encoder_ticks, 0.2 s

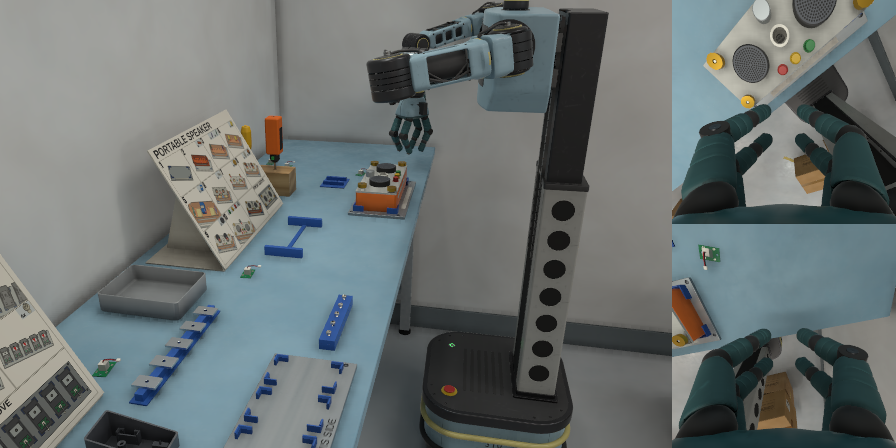R joints 34 96 -46 137 85 -78 145, 320 -331 177, 0 0 -100, -20 -98 0, 26, tips 18 -21 131, 19 21 131, -19 21 131, -19 -21 131. L joints 80 34 -92 133 -101 90 -32, 290 61 176, 0 0 -100, -66 -75 0, 26, tips 19 21 131, 19 -21 131, -19 -21 131, -19 21 131. Torso joints 756. Base. Camera 158 1613 597, 20 -90 -39, -98 -21 -1
2436,3143,1524,3602,3012,1158,3697,26,18,-21,131,19,21,131,-19,21,131,-19,-21,131,2957,2440,1004,3567,895,3074,1682,26,19,21,131,19,-21,131,-19,-21,131,-19,21,131,756,0,0,2048

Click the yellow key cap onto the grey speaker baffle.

done
